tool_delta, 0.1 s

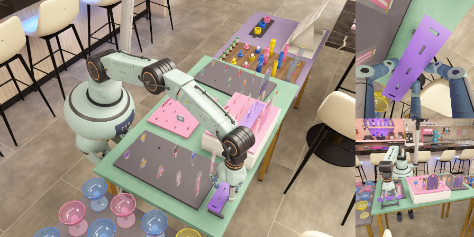R 185 949 629, 0 100 -1, 86 0 -51, 46, tips 0 -41 147, 21 16 144, -21 15 144. Base. Camera 1019, 1 69 72, 100 -1 0

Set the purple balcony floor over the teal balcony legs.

R510483453500500500485t500522494i495484496m504486496 B500500500
